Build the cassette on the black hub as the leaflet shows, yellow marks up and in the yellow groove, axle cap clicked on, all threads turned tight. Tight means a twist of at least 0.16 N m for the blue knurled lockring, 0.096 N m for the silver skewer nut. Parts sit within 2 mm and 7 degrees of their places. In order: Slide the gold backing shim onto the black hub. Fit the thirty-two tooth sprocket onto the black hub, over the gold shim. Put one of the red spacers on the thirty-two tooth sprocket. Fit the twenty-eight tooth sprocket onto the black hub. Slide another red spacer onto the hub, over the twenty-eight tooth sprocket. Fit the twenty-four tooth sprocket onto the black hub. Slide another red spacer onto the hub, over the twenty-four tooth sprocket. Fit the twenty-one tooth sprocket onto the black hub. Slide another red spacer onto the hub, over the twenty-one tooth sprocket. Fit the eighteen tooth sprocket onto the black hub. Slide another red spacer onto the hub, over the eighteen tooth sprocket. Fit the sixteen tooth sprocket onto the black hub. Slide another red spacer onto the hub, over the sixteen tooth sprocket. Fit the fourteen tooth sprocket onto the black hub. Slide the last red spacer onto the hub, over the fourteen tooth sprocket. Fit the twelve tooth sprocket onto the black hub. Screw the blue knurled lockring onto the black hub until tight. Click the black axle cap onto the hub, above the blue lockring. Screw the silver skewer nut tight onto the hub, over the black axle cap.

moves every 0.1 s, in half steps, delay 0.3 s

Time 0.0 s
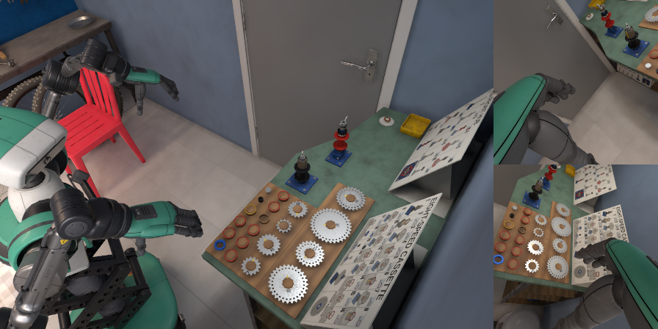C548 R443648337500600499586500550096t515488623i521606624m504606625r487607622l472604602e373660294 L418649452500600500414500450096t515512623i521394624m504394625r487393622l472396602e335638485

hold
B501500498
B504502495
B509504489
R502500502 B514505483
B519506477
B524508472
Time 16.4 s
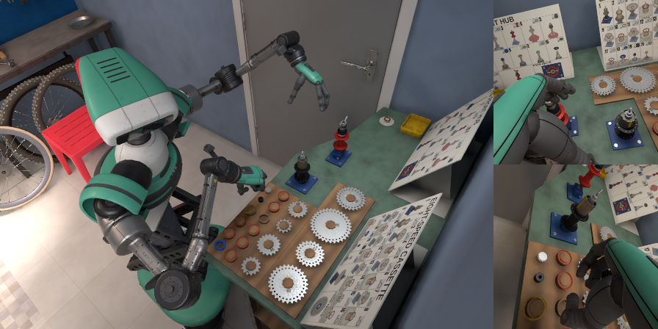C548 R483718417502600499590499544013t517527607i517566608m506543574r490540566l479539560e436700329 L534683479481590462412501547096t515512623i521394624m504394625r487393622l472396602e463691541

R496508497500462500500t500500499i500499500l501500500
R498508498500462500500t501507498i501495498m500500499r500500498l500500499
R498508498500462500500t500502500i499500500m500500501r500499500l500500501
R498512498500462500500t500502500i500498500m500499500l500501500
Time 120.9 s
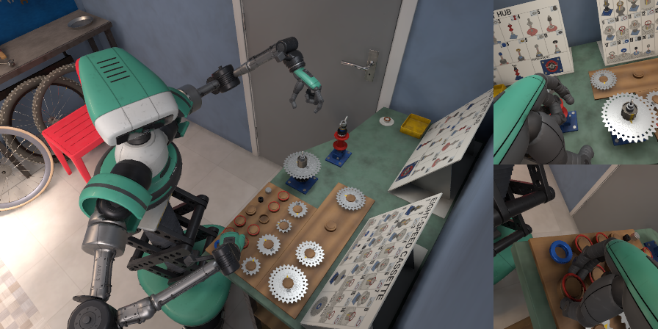C548 R462744373500600502495498600033t515524624i523572625m506572625r490540562l479539556e393693310 L533689480481591463412501547041t515492617i515414618m506456574r491460566l479461560e460693544

R502448500500506500500t500503500i500498500r500501498l500500498
R507426507500510500500t500492502i500503501m500502501r500500506l500499505
R515414517500510500500
R520434526500508500500
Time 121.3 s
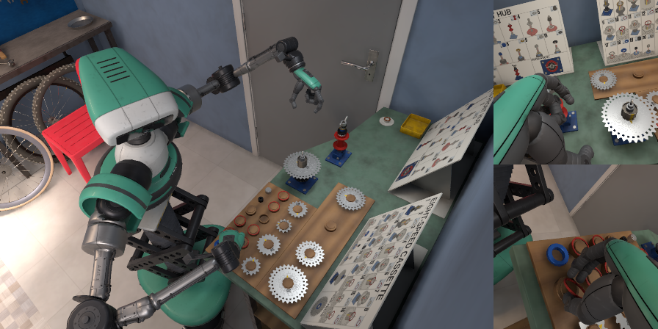C548 R462740373500600502496498600019t515533622i523566624m506567624r491540559l479540553e393693309 L533689480481591463412501547041t515492617i515414618m506456574r491460566l479461560e460693544

R515470519r499500503
R507494507500502500500l500500502
hold
Rl500500501
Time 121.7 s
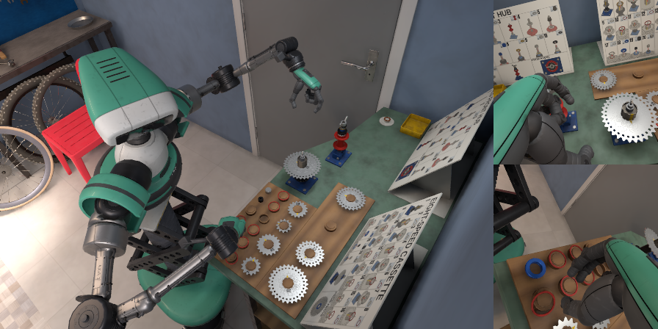C548 R464725376501600502502498600028t515526624i523569625m506569625r491540564l479539558e397691310 L533689480481591463412501547041t515492617i515414618m506456574r491460566l479461560e460693544

R498498500500502500500t500495500i500505500m500505500
R498496498504510503500t500490500i500510500m500511500
R497494493505518505500t500488500i500511500m500512500
R494496487507526507500
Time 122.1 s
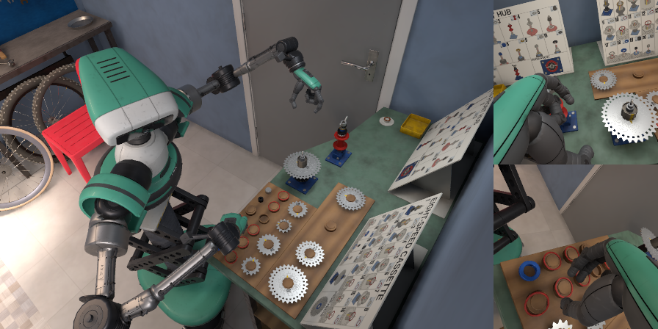C548 R465724377501600502503498600029t515525624i523569625m506569625r490540566l479539560e398692310 L533689480481591463412501547041t515492617i515414618m506456574r491460566l479461560e460693544

R492498485509530508500t500496500m500503500
R489500482511532510500
R489502482511534510500
R490506484511534510500
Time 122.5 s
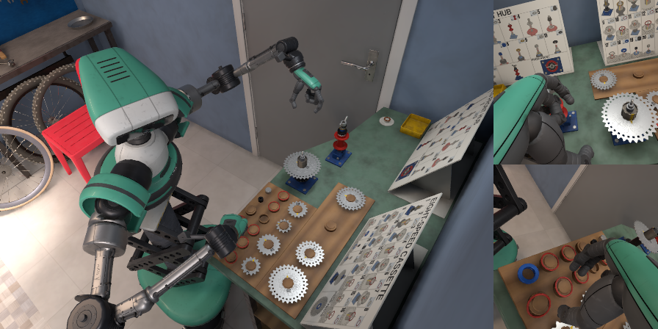C548 R465723375498600505515496599052t515514624i523580625m506581625r490540566l478539560e394690309 L533689480481591463412501547041t515492617i515414618m506456574r491460566l479461560e460693544

R494510487511534508500
R496512489511534508500
R497514491511536510500
R499514496511536510500
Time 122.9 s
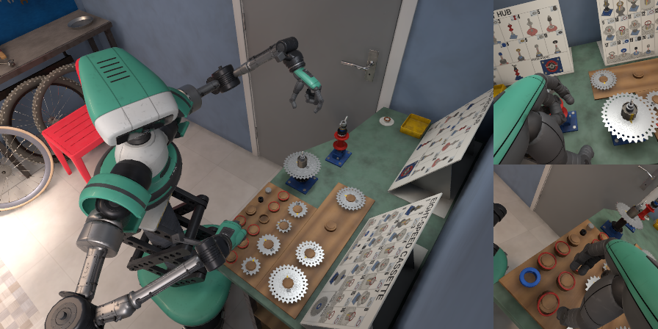C548 R463724373494599512536491593054t515512624i523581625m506581625r490540566l478539560e384686309 L533689480481591463412501547041t515492617i515414618m506456574r491460566l479461560e460693544

R498516498511534510500
R498520498511534508500
R498520498511534508500
R498520498509534510500
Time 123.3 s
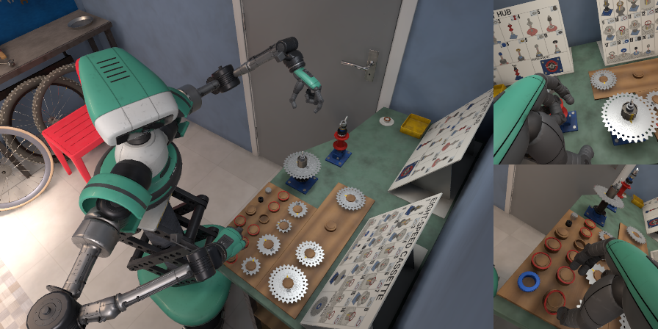C548 R462727371492597523561487578054t515512624i523581625m506581625r490540566l478539560e376682310 L533689480481591463412501547041t515492617i515414618m506456574r491460566l479461560e460693544

R498520498509534510500
R500520500511534510500
R500520498511534508500
R498520498509532508500
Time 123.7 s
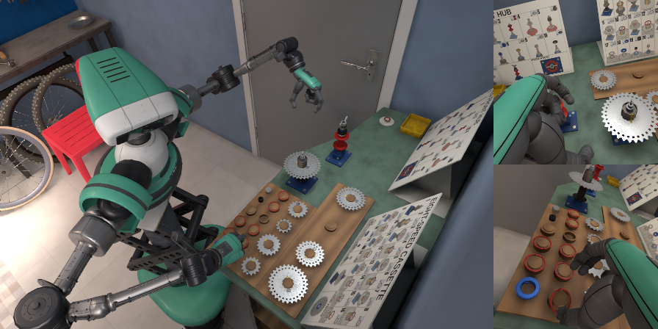C548 R462730371492595531577486563054t515512624i523581625m506581625r490540566l478539560e370678311 L533689480481591463412501547041t515492617i515414618m506456574r491460566l479461560e460693544

R498516498507528507500
R498512500507522505500
R500508500504514503500
hold
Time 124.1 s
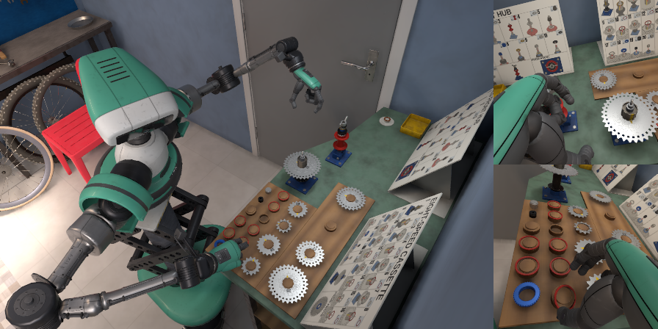C548 R462735371495592540592489539054t515512624i523581625m506581625r490540566l478539560e367675312 L533689480481591463412501547041t515492617i515414618m506456574r491460566l479461560e460693544

hold
R498498500500500500500
hold
hold
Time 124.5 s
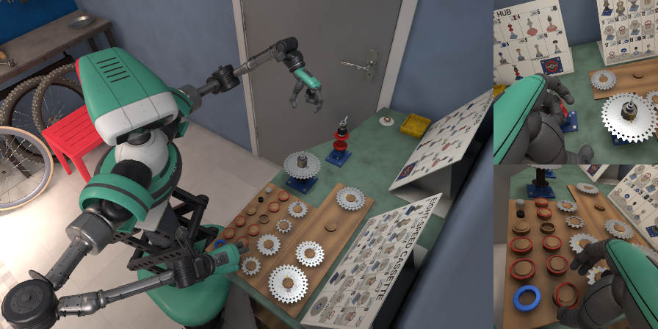C548 R462737371497590543596490528054t515512624i523581625m506581625r490540566l478539560e366673313 L533689480481591463412501547041t515492617i515414618m506456574r491460566l479461560e460693544

R500514500502500500500
R502528500506500501500
R500532502506500501500
R500524502504500501500
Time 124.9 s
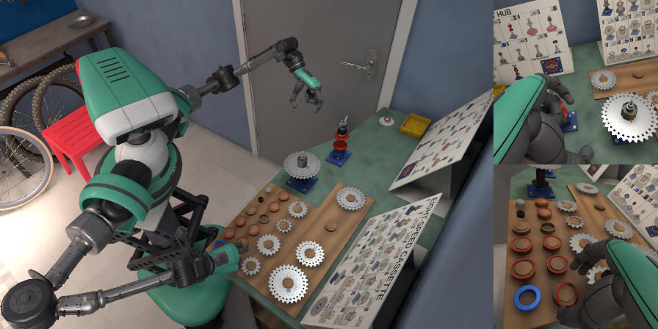C548 R461737371497590543596490528054t515512624i523581625m506581625r490540566l478539560e365673313 L533689480481591463412501547041t515492617i515414618m506456574r491460566l479461560e460693544

R500518500
R500514500
hold
hold
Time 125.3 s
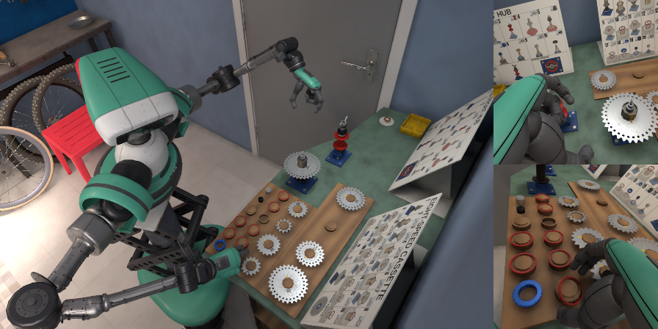C548 R462742371496589546596490528054t515512624i523581625m506581625r490540566l478539560e367675312 L533689480481591463412501547041t515492617i515414618m506456574r491460566l479461560e460693544

hold
Rt500507500i500494500m500495500
R500500500t500512500i500489500m500489500
Rt500503500i500499500m500499500
Rt500507499i500502500m500501500r500501499l501500499
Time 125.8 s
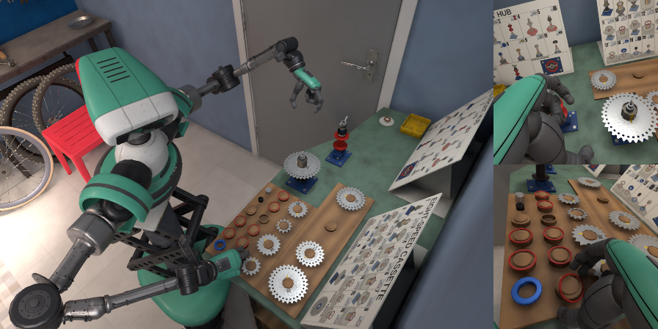C548 R462744371496588546596490527054t515512624i523581625m506581625r490540566l478539560e368676312 L533689480481591463412501547041t515492617i515414618m506456574r491460566l479461560e460693544

Rt500507499i500503500r500500497l501500497
R502500502
Rr500500497l500500497
Rr500501497
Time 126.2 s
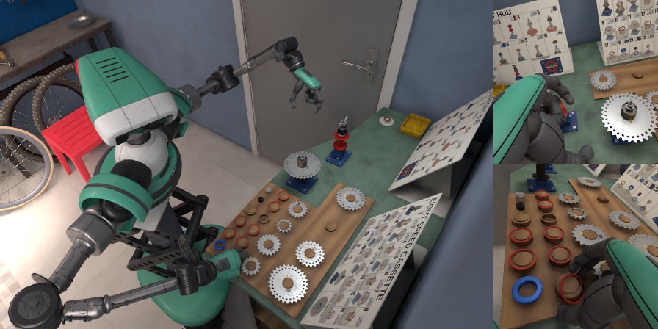C548 R461744371496589546596490527047t515515625i523577625m507577625r490540566l479539560e368676312 L533689480481591463412501547041t515492617i515414618m506456574r491460566l479461560e460693544

Rl500501498
Rr500501498
Rl500501499
Rr500501499
hold
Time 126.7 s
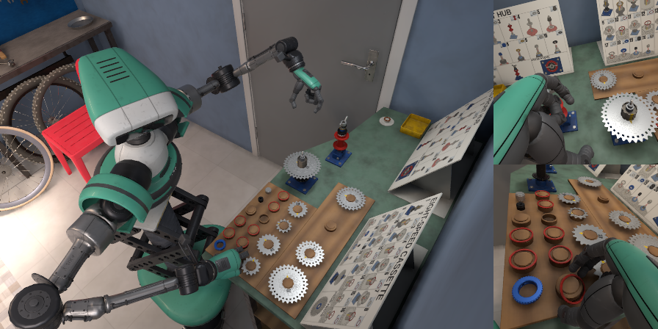C548 R461744371496589546596490528047t515515624i523577625m507577625r490540562l479539556e368676312 L533689480481591463412501547041t515492617i515414618m506456574r491460566l479461560e460693544

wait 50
R502492500
R502480500
R504462503t501509499i500497499m500497499
R507446509t500507499i500495499m500495499r500500499l501500499
R525440531496500499500t500499500i500499500m500498500r500499506l501499505
R545442556490498500500t499500501i500497501m500497501
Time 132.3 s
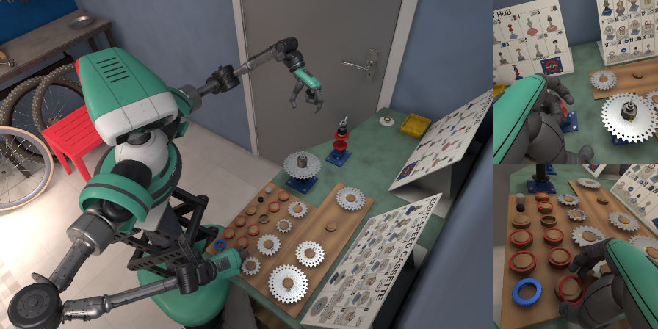C548 R462742371496589546596490528042t515520624i523577625m507577625r490541560l478540555e367675312 L533689480481591463412501547041t515492617i515414618m506456574r491460566l479461560e460693544

R560446575486498502500i500497501m500497501
R568448580486500500500i500496500m500496500
R570450581486502500500t500503500i500498500e644590502
R568450580486502500500t501500500i500499500m500498500
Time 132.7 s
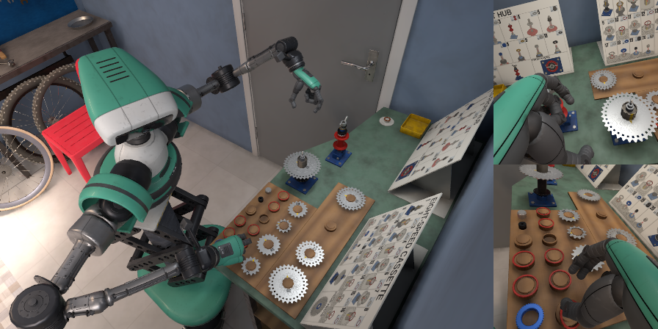C548 R465733375496590544596490528035t515524623i523574625m507574625r490541563l479540557e372678311 L533689480481591463412501547041t515492617i515414618m506456574r491460566l479461560e460693544

R565450582484500499500
R565454584486500500500t500499500
R565454584486500500500
R565454584484500499500
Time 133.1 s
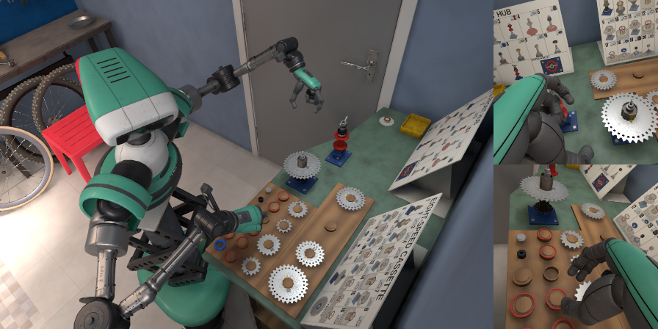C548 R479722391495594535596494529030t515525624i523570625m506570625r490540566l479539559e401696311 L533689480481591463412501547041t515492617i515414618m506456574r491460566l479461560e460693544

R565454582484498499500
R565454582484498499500
R565456584484498499500e588448594
R565462584484500497500
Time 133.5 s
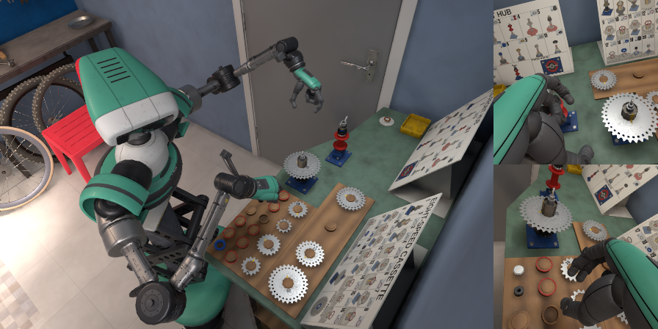C548 R495712409495597524596498529030t515524624i523570625m506569625r490541566l479539559e431699325 L533689480481591463412501547041t515492617i515414618m506456574r491460566l479461560e460693544

R569470585484500497500
R569480585486500498500
R569490585488500498500
R566502578488498498500
